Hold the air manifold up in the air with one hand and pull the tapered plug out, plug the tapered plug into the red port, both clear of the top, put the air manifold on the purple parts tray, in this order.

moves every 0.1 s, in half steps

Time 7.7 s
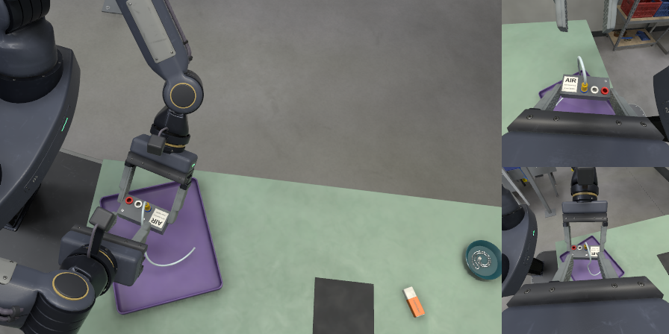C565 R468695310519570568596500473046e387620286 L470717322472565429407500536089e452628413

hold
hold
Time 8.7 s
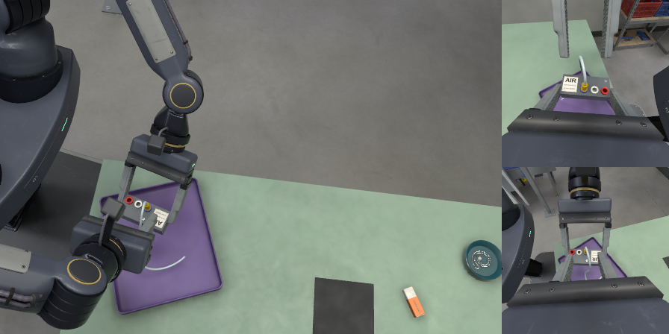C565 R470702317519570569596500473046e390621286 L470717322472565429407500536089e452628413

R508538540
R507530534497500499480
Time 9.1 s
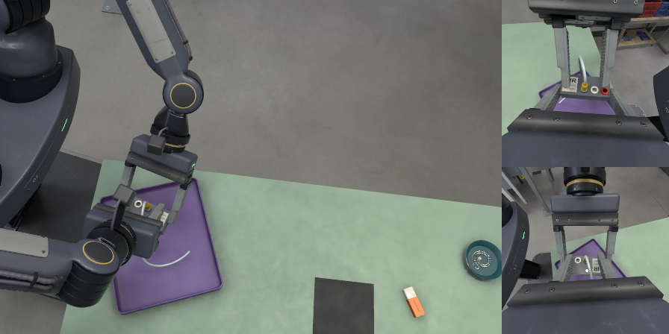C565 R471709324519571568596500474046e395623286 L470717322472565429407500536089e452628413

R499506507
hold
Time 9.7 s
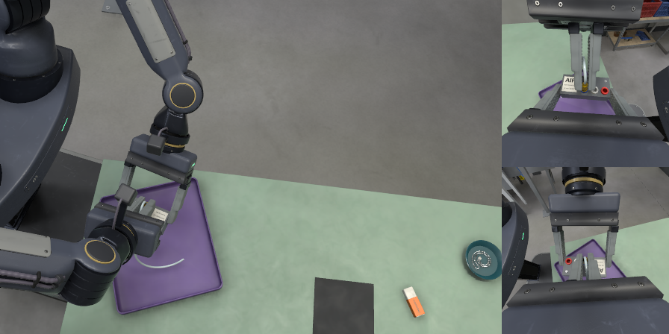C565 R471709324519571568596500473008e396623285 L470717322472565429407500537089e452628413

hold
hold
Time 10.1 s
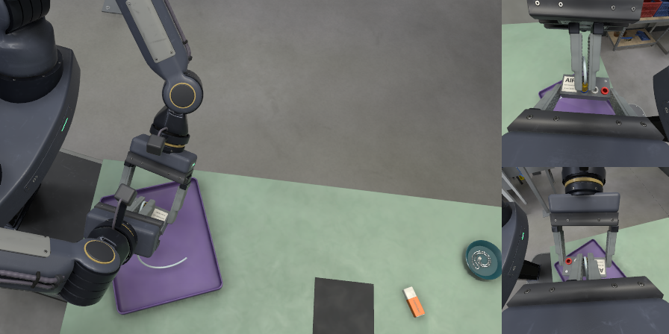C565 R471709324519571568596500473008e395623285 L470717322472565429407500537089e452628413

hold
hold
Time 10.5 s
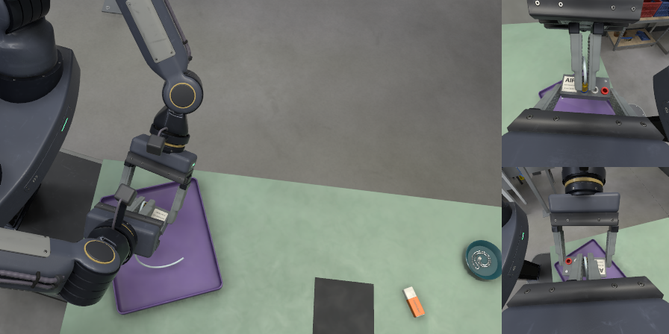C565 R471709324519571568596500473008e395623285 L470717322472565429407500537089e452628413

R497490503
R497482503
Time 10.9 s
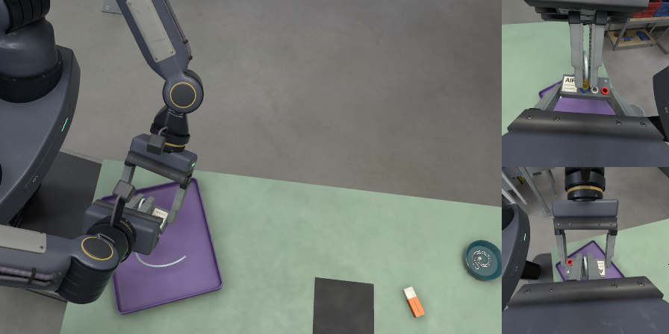C565 R471706324519571568596500474008e394622286 L470717322472565429407500537089e452628413

R496478502
R493480503
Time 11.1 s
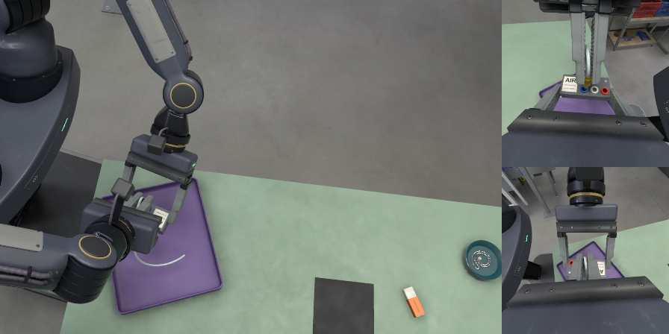C565 R471704324519571568596500474008e393622287 L470717322472565429407500536089e452628413

R482486509
R469494515
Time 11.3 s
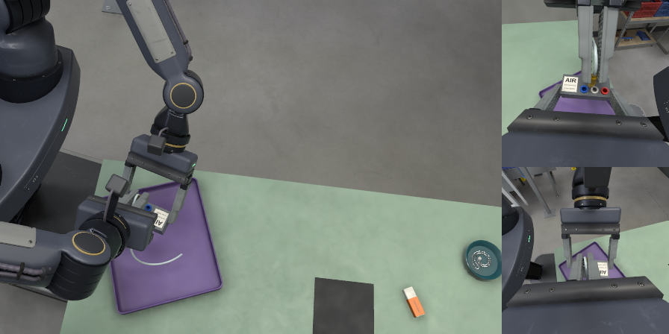C565 R469703325519571568596500473008e391621287 L470717322472565429407500536089e452628413

R465502514
R467508514
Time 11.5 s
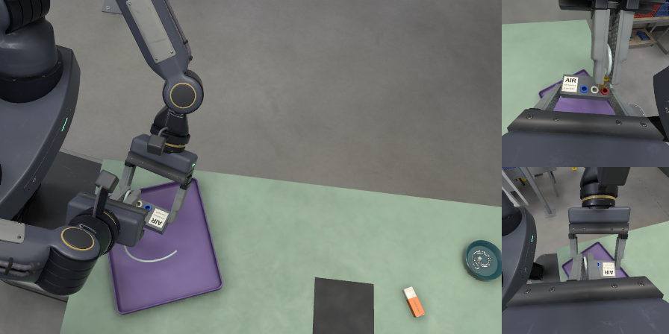C565 R465703327519571568596500473008e388619288 L470717322472565429407500536089e452628413

R480510508
R491512504
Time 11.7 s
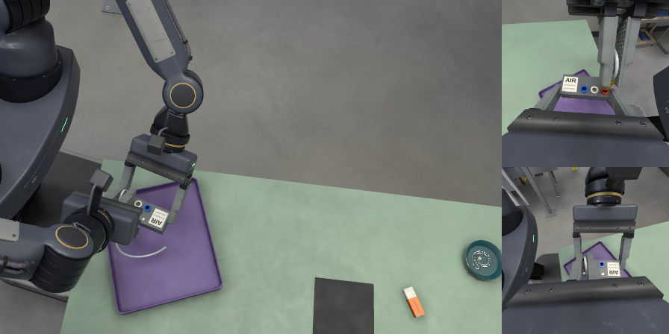C565 R463704327519571568596500473008e387619288 L470717322472565429407500536089e452628413

R494508502
hold
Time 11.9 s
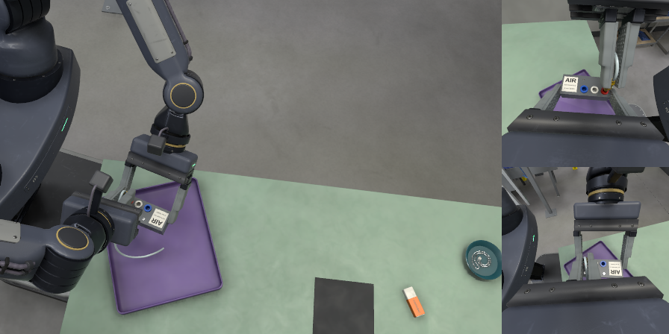C565 R463705327519571568596500474008e387619288 L470717322472565429407500536089e452628413

hold
hold
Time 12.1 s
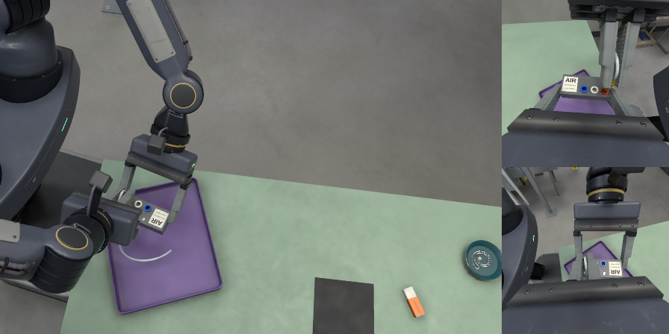C565 R463705327519571568596500474008e387619288 L470717322472565429407500536089e452628413

hold
hold
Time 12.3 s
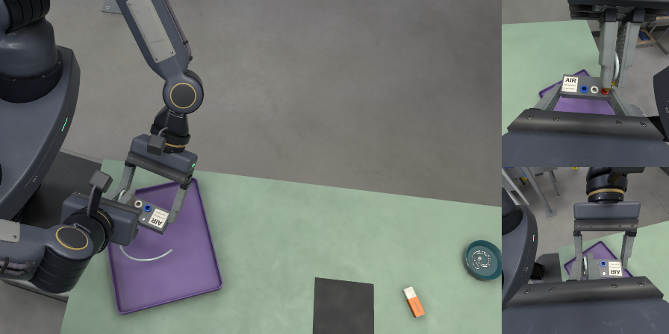C565 R463705327519571568596500474008e387619288 L470717322472565429407500536089e452628413

hold
hold
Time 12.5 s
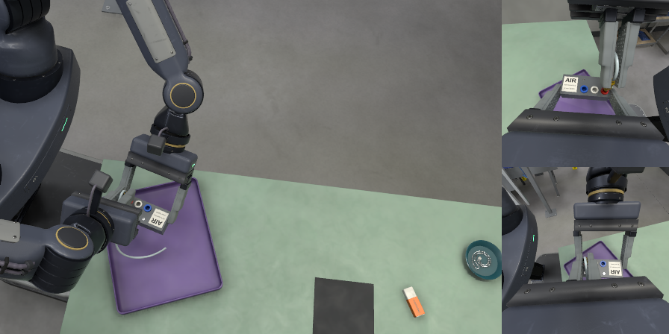C565 R463705327519571568596500474008e387619288 L470717322472565429407500536089e452628413

hold
hold
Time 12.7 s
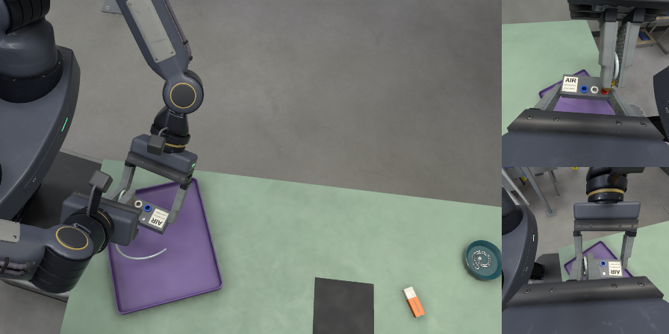C565 R463705327519571568596500474008e387619288 L470717322472565429407500536089e452628413

hold
hold
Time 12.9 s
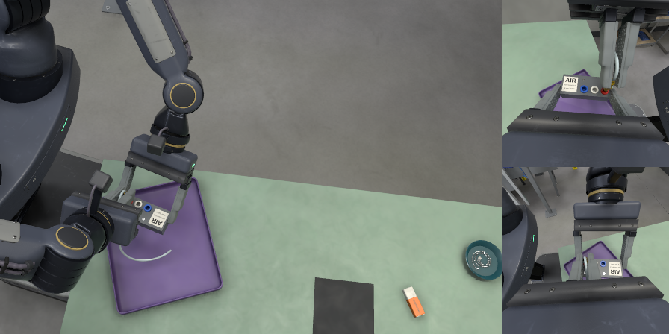C565 R463705327519571568596500474008e387619288 L470717322472565429407500536089e452628413

R499504503
R499512503
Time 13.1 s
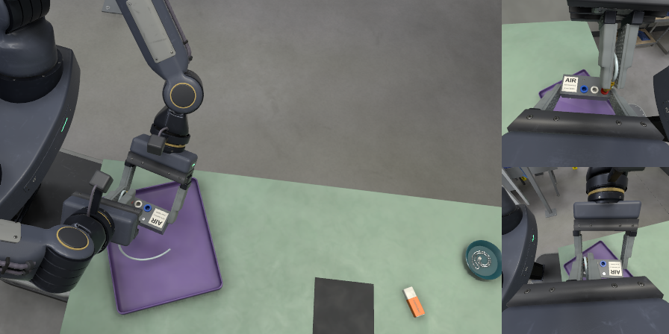C565 R463706327519571568596500474008e387619288 L470717322472565429407500536089e452628413

R499516503
R498516501
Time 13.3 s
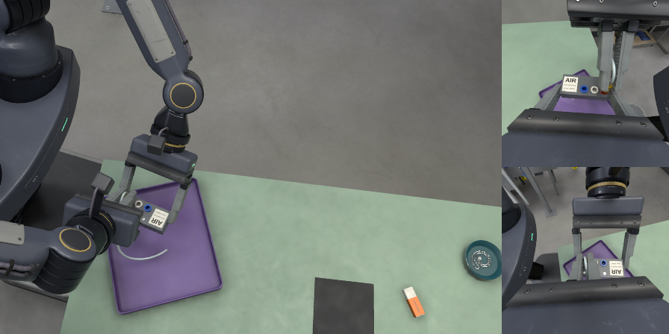C565 R463708327519571568596500474008e389620288 L470717322472565429407500536089e452628413

R498518501
R498522501
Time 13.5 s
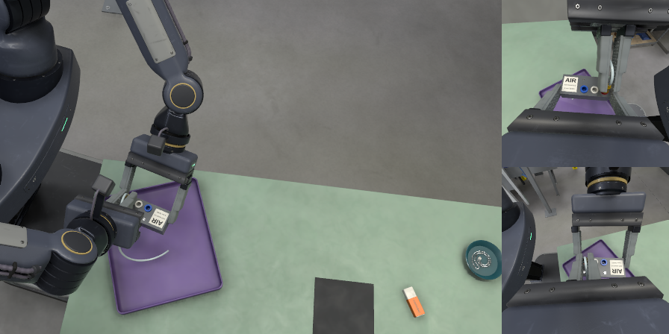C565 R463710327519570569596500474008e390620287 L471717322473566430407501536089e452628413

R498524501
R496526502
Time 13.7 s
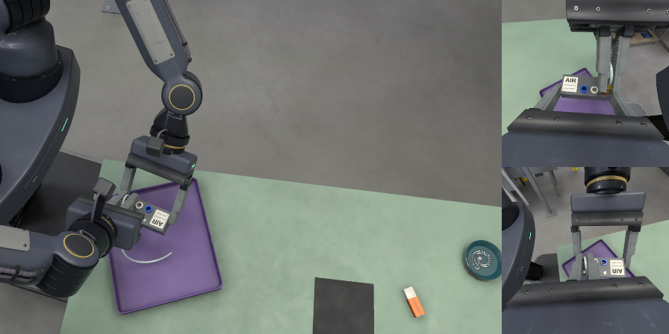C565 R463711327519570569596500474008e391621286 L471718322474566430407502536090e452628413

hold
R498514501
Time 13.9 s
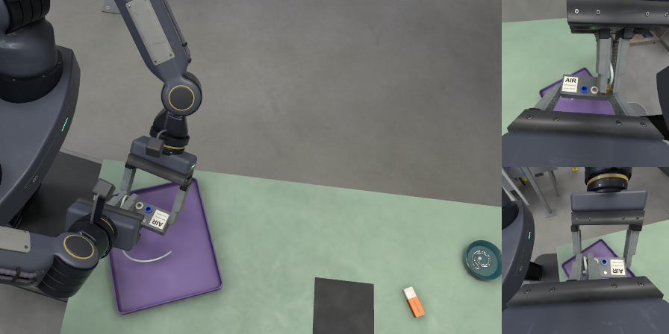C565 R463712327519570569596500474008e391621286 L471719322474566430407502536090e452629413

R498502501
R499490503
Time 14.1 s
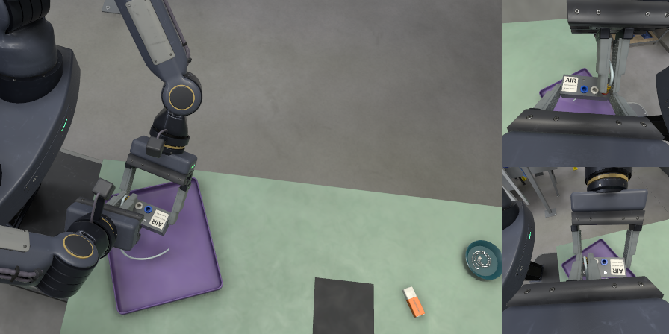C565 R463711327519570569596500474008e391621286 L471718322473566430407501536089e452628413

R499484503
R499482503
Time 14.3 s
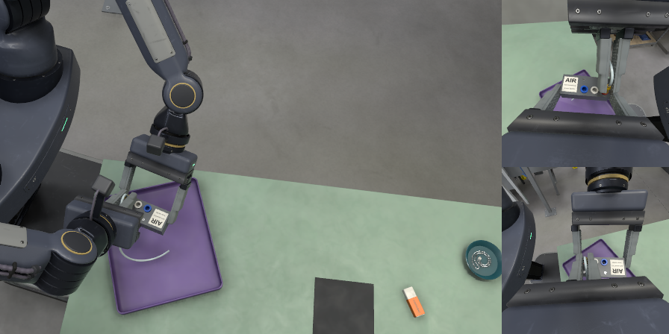C565 R463709327518571568596500474008e390620287 L470716322472565429407500537089e452628413

R499486503
hold
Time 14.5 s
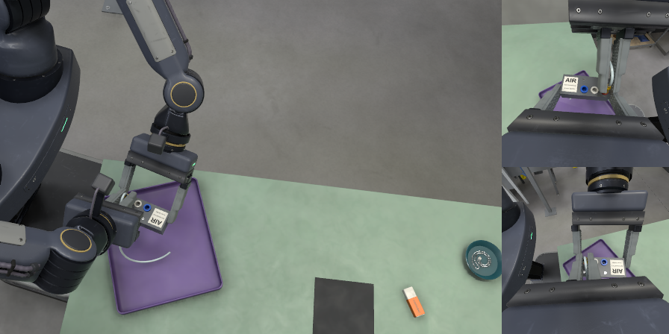C565 R463709327518571568596500474008e389620288 L470716322472565429407499537089e452628413

hold
hold
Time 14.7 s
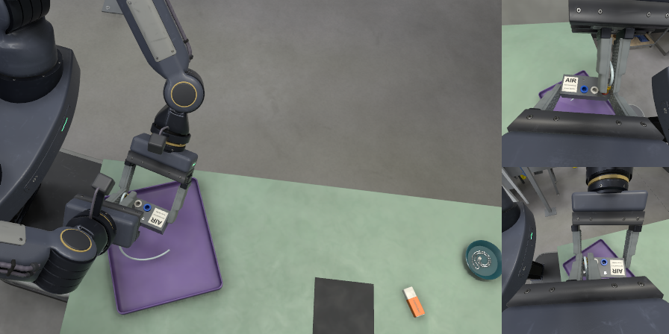C565 R463709327518571568596500474008e389620288 L470716322472565429407499537089e452628413

hold
hold
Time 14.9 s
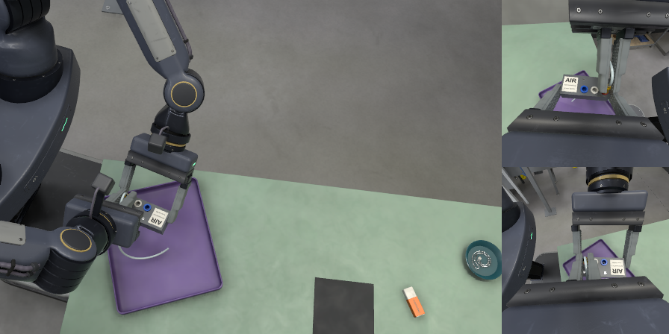C565 R463709327518571568596500474008e389620288 L470716322472564429407499537089e452628414

R498498501500500500500
hold
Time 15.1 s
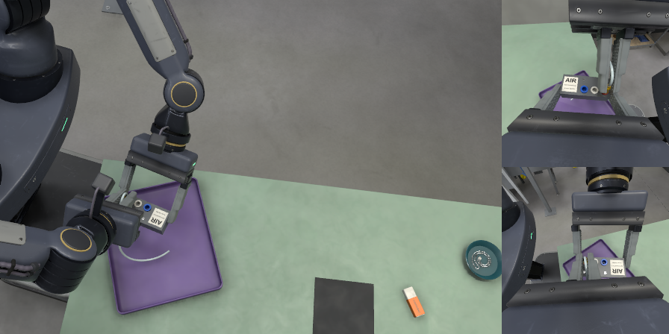C565 R463709327518571568596500474008e389620288 L470716322472564429407499537089e452628414

hold
hold
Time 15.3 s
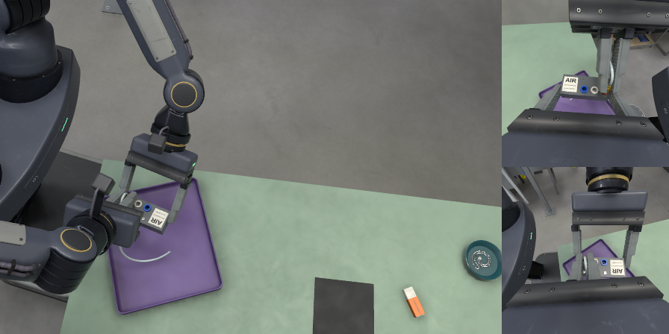C565 R463709327518571568596500474008e389620288 L470716322472564429407499537089e452628414

R498498501
hold
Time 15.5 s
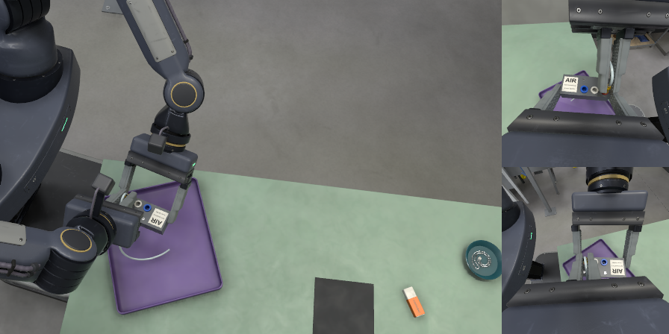C565 R463709327518571568596500474008e389620288 L470716322472565429407499537089e452628413

hold
hold
R499498503500500500516
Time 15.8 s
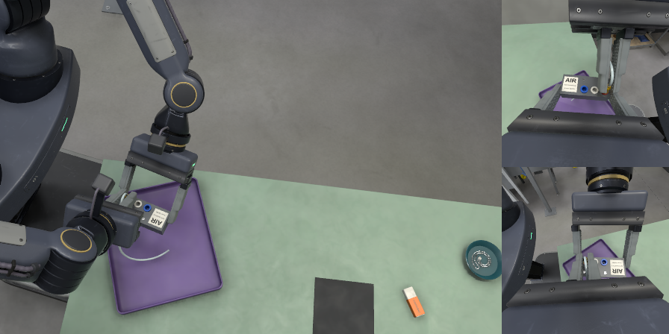C565 R463709327518571568596500474008e389620288 L470716322472565429407499537089e452628413

hold
hold
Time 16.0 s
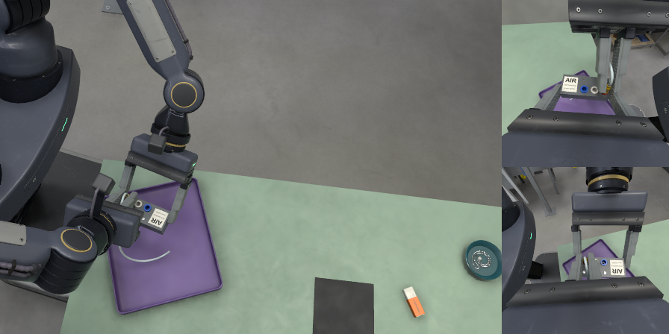C565 R463709327518571568596500474018e389620288 L470716322472565429407500537089e452628413

hold
hold
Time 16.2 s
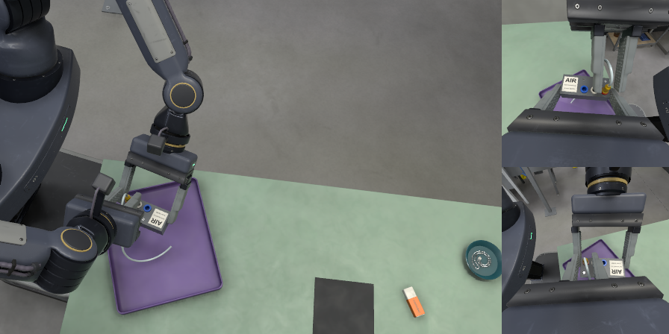C565 R463709327518571568596500474024e389620288 L470717322472565429407500537089e452628413

R496490495
R493476483502500499500
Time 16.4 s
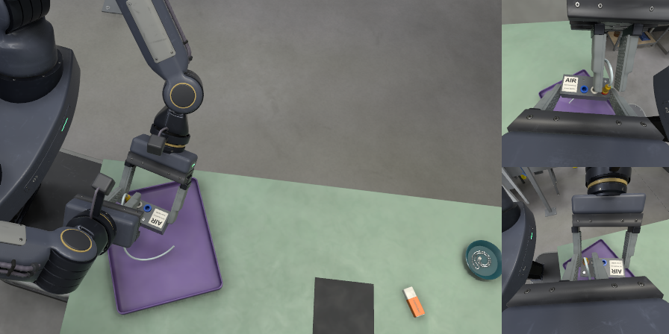C565 R463708327518571568596500474024e389620288 L470717322472565429407500537089e452628413

R489462468 L500510504500498500500
R486450456 L499530509500496500500
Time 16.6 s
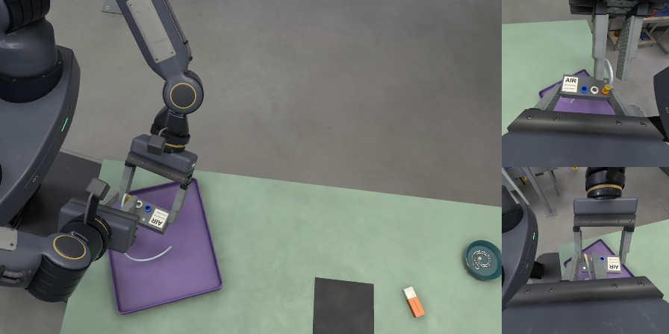C565 R462704323519571568596500474024e386619288 L471718322473565429407500536089e452629413

R483444447 L500554515500494500500
R483444442500500500540 L505576522500490500500
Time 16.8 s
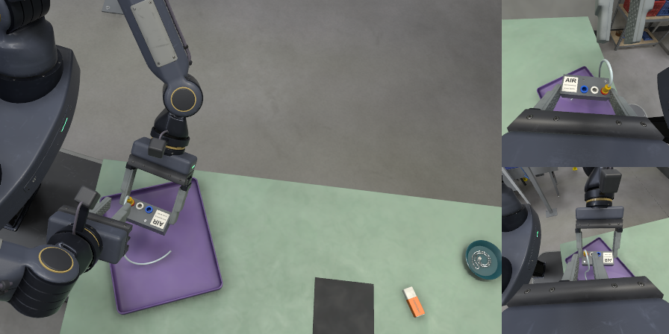C565 R460698317519571568596500474024e382618289 L471723324474565429406500534089e455631413

R483450448500500500540 L504588524500488500500
R486458456500500500540 L504590524500488500500
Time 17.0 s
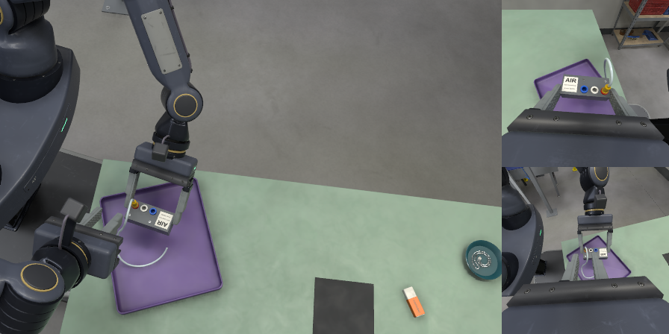C565 R459693311519571568596500473024e379617290 L471733326477565428405500530089e460636415

R489470468500500500540 L504590524500488500500
R491480478500500500540 L504590524500490500500
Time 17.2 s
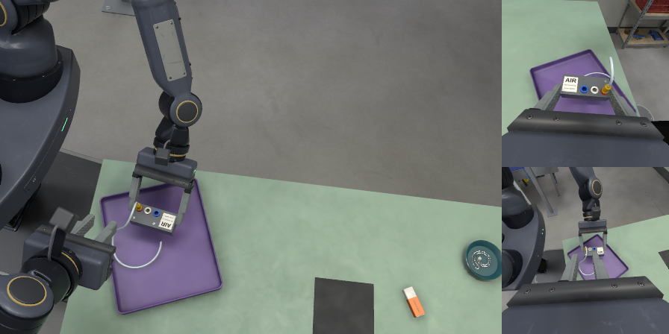C565 R458689307519571568596500473034e378617290 L472743329480565427403500526089e466643417

R493486488500498500540 L502578521499492498500
R498494494498498501532 L502556514
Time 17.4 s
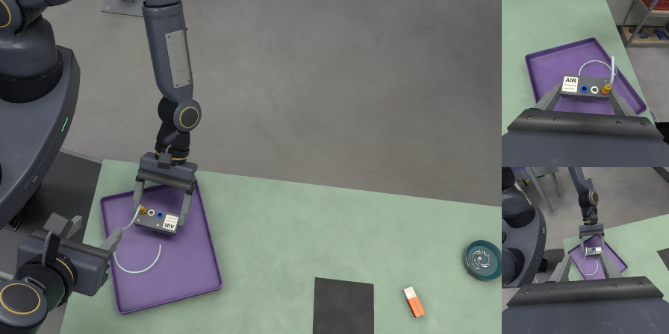C565 R457687305519571568596500474063e377617290 L472753331483565426403500522089e472652420

R498500501 L499536509500498500500
L500522504
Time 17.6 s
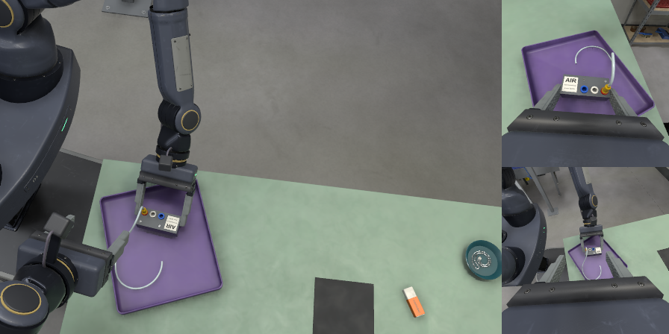C565 R457688305518571568597500474080e377617290 L472757332484565426402500522089e474656421

L499514503
L499508503
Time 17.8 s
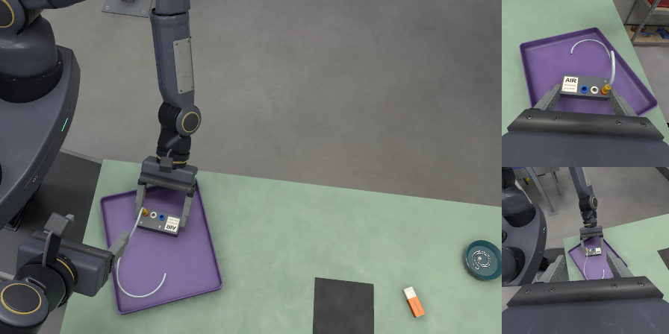C565 R457688305518571568597500474080e377617290 L472759332484565426402500522089e475658421

L499504503
hold
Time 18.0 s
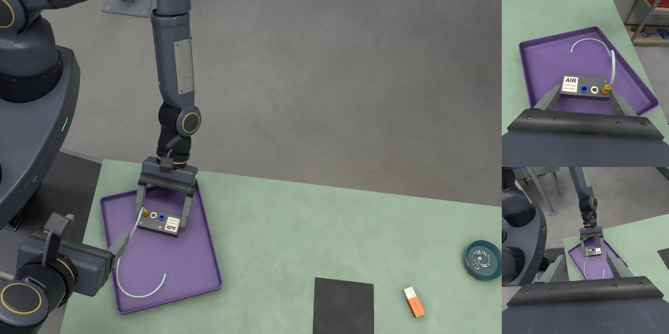C565 R457688305518571568597500474080e377617290 L472759332483565426402500522089e475658422

hold
L498502501499500498520
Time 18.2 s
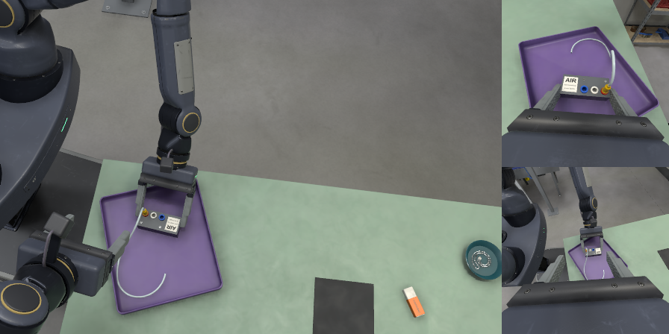C565 R457688305518571568597500474080e377617290 L472759332483565426402500521089e475658422

hold
L498502501502500499500
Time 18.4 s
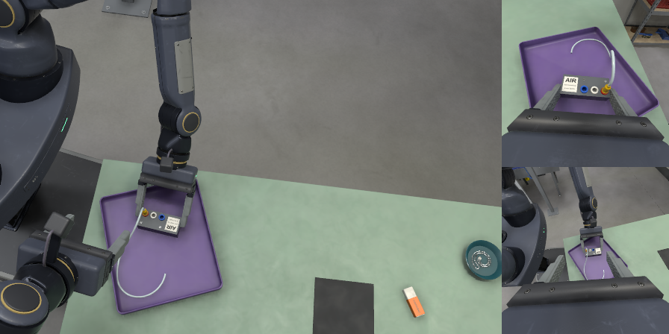C565 R457688305518571568597500474080e377617290 L472759332484565426402500521089e475659422

hold
hold
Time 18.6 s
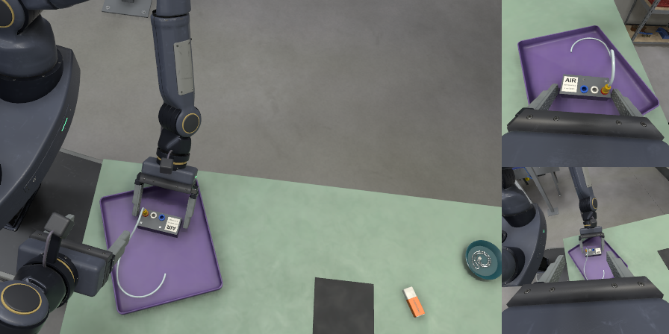C565 R457688305518571568597500474080e377617290 L472760332483566426402500521109e475658421

hold
L500494504
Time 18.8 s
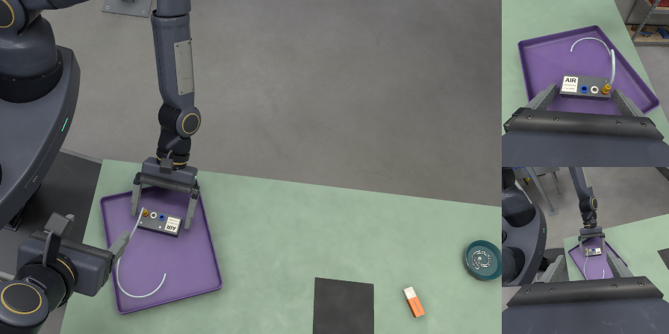C565 R457688305518571568597500474080e377617290 L472760332484566426402500521109e475658421

L502482516
L506466530
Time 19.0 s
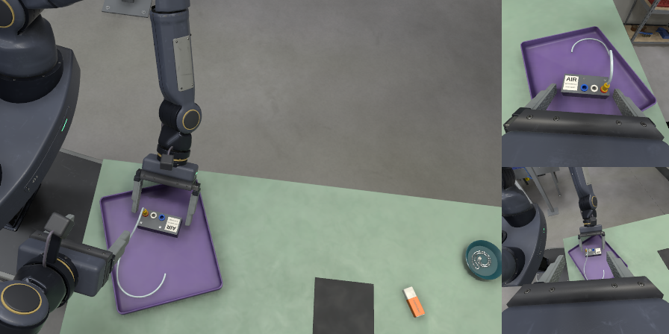C565 R457688305518571568597500474080e377617290 L473757334484566426402500521109e474657422

L507448545
L509434553
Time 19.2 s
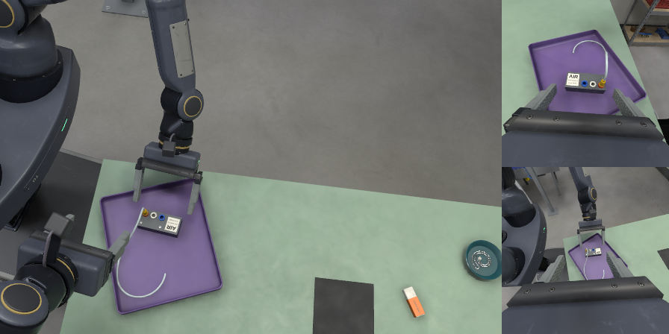C565 R457688305518571568597500474080e377617290 L474751339484566426402500521109e471651425

L509426555
L509428548
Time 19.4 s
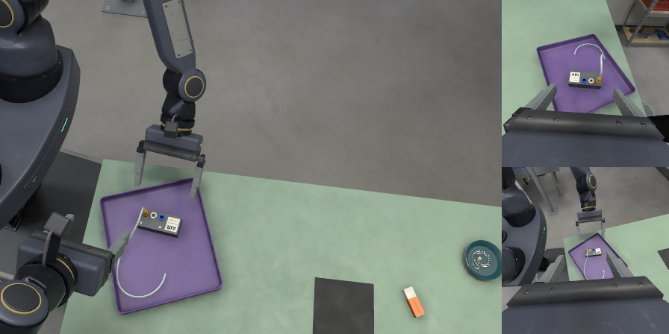C565 R457688305518571568597500474080e377617290 L475743345484566426402500521109e466642428

L508434542
L505448535
